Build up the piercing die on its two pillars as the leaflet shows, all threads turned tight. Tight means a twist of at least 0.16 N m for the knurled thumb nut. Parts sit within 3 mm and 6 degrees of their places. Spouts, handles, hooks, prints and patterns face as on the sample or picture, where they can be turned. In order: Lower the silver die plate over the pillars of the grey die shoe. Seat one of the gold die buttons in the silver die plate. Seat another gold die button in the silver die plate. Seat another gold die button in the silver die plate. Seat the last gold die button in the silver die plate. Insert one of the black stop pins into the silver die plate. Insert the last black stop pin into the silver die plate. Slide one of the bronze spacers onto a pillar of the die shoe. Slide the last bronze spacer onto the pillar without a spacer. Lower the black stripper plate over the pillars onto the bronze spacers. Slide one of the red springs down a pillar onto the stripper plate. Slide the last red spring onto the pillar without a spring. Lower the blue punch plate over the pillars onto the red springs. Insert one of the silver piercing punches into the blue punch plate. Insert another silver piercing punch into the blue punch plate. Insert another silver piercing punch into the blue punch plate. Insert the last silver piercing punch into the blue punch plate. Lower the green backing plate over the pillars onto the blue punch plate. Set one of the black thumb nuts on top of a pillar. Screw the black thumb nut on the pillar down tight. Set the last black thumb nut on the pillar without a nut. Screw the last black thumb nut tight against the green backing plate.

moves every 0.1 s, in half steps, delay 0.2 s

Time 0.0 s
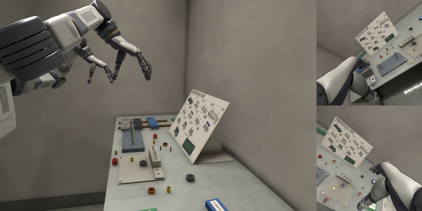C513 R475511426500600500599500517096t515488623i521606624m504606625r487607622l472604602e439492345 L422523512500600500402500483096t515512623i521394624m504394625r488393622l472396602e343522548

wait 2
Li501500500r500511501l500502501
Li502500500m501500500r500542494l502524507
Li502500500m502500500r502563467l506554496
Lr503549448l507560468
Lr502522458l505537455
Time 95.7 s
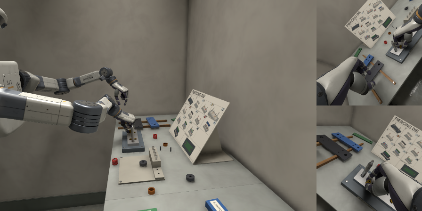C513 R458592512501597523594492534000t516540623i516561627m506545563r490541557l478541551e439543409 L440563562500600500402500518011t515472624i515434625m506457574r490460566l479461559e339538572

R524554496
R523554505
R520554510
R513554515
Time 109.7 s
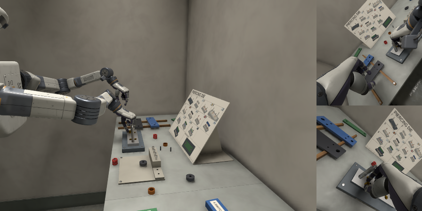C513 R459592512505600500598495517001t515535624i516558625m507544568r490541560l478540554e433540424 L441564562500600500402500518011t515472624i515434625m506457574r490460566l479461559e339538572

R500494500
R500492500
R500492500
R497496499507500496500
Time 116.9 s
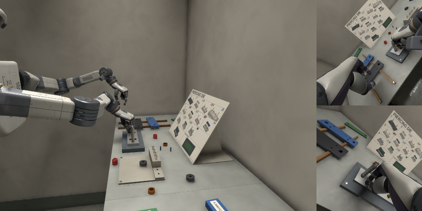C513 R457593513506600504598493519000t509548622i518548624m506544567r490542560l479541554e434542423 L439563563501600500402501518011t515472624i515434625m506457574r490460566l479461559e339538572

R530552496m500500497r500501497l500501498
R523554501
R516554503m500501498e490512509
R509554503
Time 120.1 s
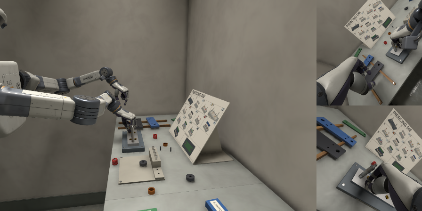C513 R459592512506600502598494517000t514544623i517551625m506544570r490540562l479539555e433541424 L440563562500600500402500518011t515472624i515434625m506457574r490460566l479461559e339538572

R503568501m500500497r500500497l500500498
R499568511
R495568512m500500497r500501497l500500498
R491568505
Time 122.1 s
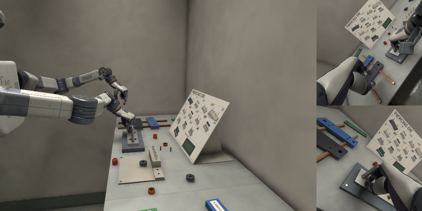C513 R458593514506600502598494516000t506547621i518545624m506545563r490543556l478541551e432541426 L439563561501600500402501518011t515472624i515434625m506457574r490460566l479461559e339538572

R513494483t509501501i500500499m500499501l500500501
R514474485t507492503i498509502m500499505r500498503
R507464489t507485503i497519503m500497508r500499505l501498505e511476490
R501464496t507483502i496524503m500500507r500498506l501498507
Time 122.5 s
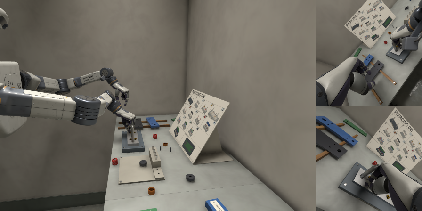C513 R460590512504600500599496517000t508544622i518544623m506544566r490542558l478541552e434541424 L441564563500600500402500518011t515472624i515434625m506457574r490460566l479461559e339538572

R498478501i498522502m500500506
Ri499509500m500501503r500500502l500500504
Rm500500502r500500502l500500502
Rm500500501r500500502
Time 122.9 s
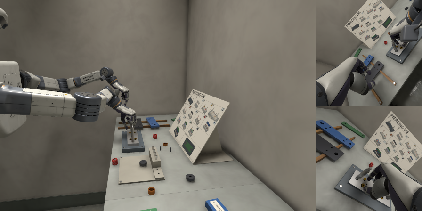C513 R459586512505600501598495517012t515528624i515566626m507544573r490541563l479539558e435537423 L441564562500600500402500518011t515472624i515434625m506457574r490460566l479461559e339538572

Rr500500502
Rr500500502
hold
hold
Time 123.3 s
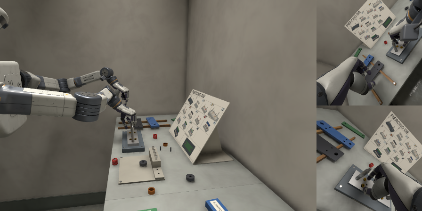C513 R459586512504600501598495517012t515528624i515566626m507544574r490541566l479539560e435537423 L441564562500600500402500518011t515472624i515434625m506457574r490460566l479461559e339538572

hold
R498502501
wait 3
R502516499t500505500i500495500
R502528499
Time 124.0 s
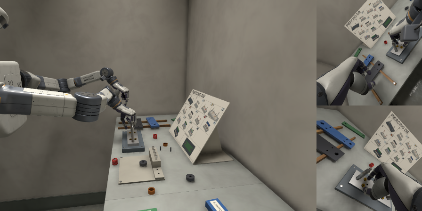C513 R459586512504600501598495517012t515528624i515566626m507544574r490541566l479539560e434537424 L441564562500600500402500518011t515472624i515434625m506457574r490460566l479461559e339538572

R500526500t500505500i500494500
R500512500t500505500i501494500
Rt500504500i501494500
Rt500505500i501494500
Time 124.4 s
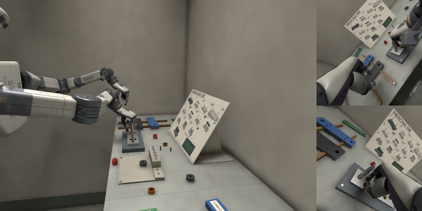C513 R459590512504600501598496517003t515534624i516559626m507544574r490541566l479539560e434539424 L441564562500600500402500518011t515472624i515434625m506457574r490460566l479461559e339538572

R500510500t500505500i501494500
R500518500t500505500i501495500
R500526500t500505500
R500526500t500504499i500495499
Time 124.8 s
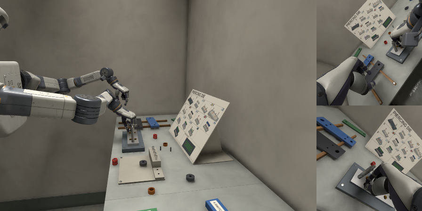C513 R459592512505600501598495517000t515539625i517553626m507544574r490541566l479539560e434540424 L441564562500600500402500518011t515472624i515434625m506457574r490460566l479461559e339538572

R502534499t501508497i501492497m500500498r500500498l500500498
R504542499t501510496i501490496m500500497r500500497l501500497
R504552499t502509497i502489496m500500497
R504560499m500500497r500500497l501501497
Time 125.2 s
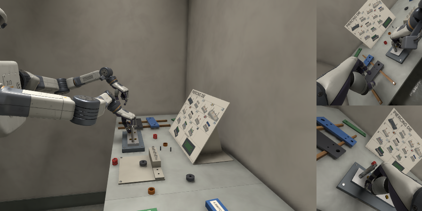C513 R459592512506600502598494517000t514541624i517551625m507544572r490541564l479539558e433541424 L440563562500600500402500518011t515472624i515434625m506457574r490460566l479461559e339538572

R501568497m500500497r500500497
R502576499
R500578506m500500497r500500497l500500498e487524511
R496578514
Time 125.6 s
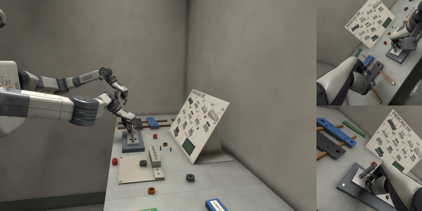C513 R459592512507600503598492517000t513544623i517551625m507544568r490541561l479540555e433542424 L439563561501600500402501518011t515472624i515434625m506457574r490460566l479461559e339538572

R511510507499500503500m500500497r500500497l500500498
hold
Rt506505499m500500497r499501498l500501498
R505512496m500501498 L502498499
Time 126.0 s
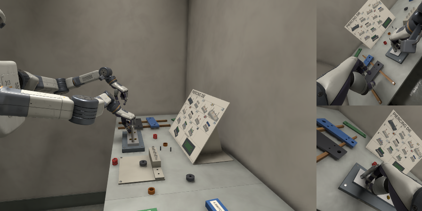C513 R460592514506600502598493517000t509541624i518546624m507544565r491540558l479540553e433541424 L441564563500600500402500518011t515472624i515434625m506457574r490460566l479461559e339538572

Rm500501498
R506510498r500501499l500501499
R506508498i501497499
R504506499t506507498r500502499
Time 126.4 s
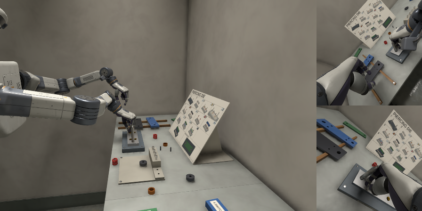C513 R459592514506600502598493517000t508542623i518545623m507545563r490542556l478542551e433541425 L441564562500600500402500518011t515472624i515434625m506457574r490460566l479461559e339538572

R503506497i501497499
R501504497
Rt505502499i500502500m500500501r500500501l500500501
R504504499m500499503r500499502l501499502
Rt504501500i500502501m500499504r500499503l501499503
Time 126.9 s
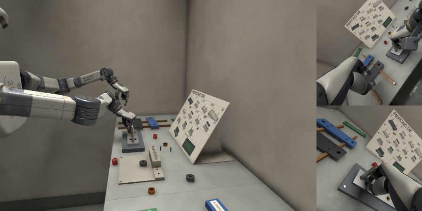C513 R459592514506600502598494517000t509542623i519545624m507545563r490543556l478542551e433541424 L441564562500600500402500518011t515472624i515434625m506457574r490460566l479461559e339538572

Rt504502500r500499503l501499503
Ri501503501m500500502
Rt504502499
Rt504503499i501500500m500500501r500500501
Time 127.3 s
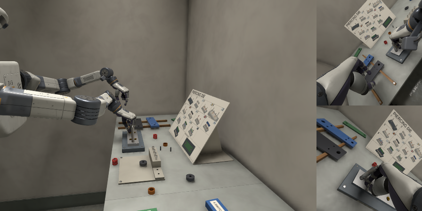C513 R459592514506600502598493517000t509541623i519546624m507544566r490542559l479541554e433541424 L441564562500600500402500518011t515472624i515434625m506457574r490460566l479461559e339538572

Rm500500499r500500499l500500499
Rt503502500i500503501m500500499r500500499
Rt504506498i501500499
Rt504503499i501502500
Rt504506498i501499499m500500499r500500499
Rt503501500i500505502
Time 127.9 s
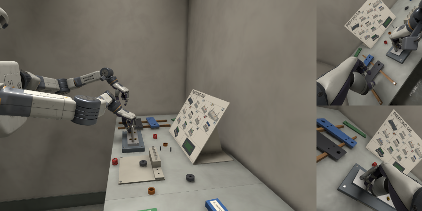C513 R459592514506600502598493517000t509541623i521543623m507544566r490542559l478541553e433541424 L441564562500600500402500518011t515472624i515434625m506457574r490460566l479461559e339538572

R502502499t503504499i500502501m499500500r499500500
R502496499t503506498i500501499m500500499r500501499l500501499
R502488499i501499499m500501498
R503482497t503502499i501501500m501500500
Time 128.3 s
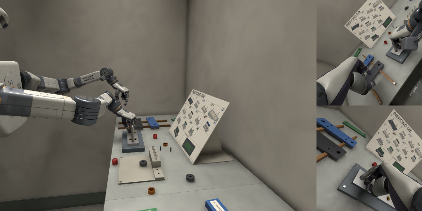C513 R459592513506600502598494517000t509541622i521544623m506544566r490542558l478541553e433541424 L441564562500600500402500518011t515472624i515434625m506457574r490460566l479461559e339538572

R502478493498500501500t502493501i499510503m500499505r500500502l501498503
R499480492499500503500t502483502i498519503m500500506r500498506l500499503
R499480492499500503500t502483502i498521502m499500506r500499504l500498506
R500486494499500503500t501490501i498514501m500500505
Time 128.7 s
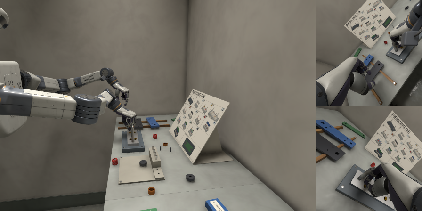C513 R460589512506600502598494517000t511535623i521554626m507544569r490542560l479540555e434539424 L441564562500600500402500518011t515472624i515434625m506457574r490460566l479461559e339538572

R499492496t501497500i498506500r500500502l501499503
Rt501500500i498501500m500500502
Rt501501500r500500502
Ri498499499r500500502
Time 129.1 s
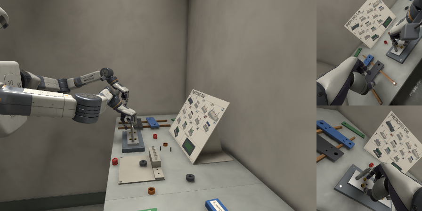C513 R459587512505600501598495517014t513526624i518568626m506544574r490541564l479539559e435538423 L441564562500600500402500518011t515472624i515434625m506457574r490460566l479461559e339538572

Rt501501500i498499499
Rr500499501
hold
Ri499500500
hold
Rt501500500
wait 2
R516494484i500499500
R536490469497500499500t500503500i500496499m500500499r500500499
